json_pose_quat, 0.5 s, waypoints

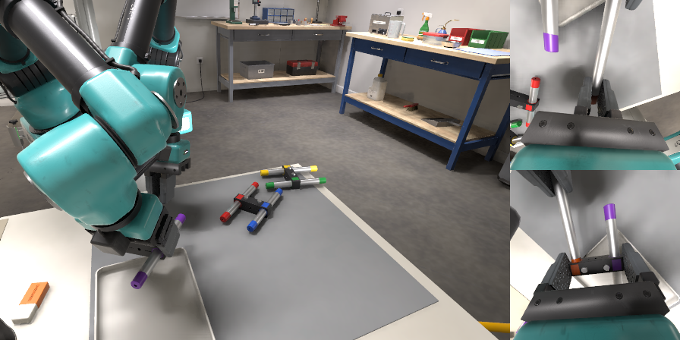R 717 -218 70, -26 37 -89, 82 57 0, 80. L 624 -138 68, 12 -17 -98, -82 -57 -1, 14. Camera 1088 -352 398, -62 61 -49, 69 72 4
{"right": {"position": [0.717, -0.218, 0.070], "rotation": [0.207, -0.453, -0.861, -0.106], "gripper": 0.080}, "left": {"position": [0.624, -0.138, 0.068], "rotation": [0.045, 0.881, -0.461, 0.094], "gripper": 0.014}}

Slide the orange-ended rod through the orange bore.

{"right": {"gripper": 0.070}, "left": {"position": [0.632, -0.150, 0.068], "rotation": [0.045, 0.881, -0.461, 0.096], "gripper": 0.000}}
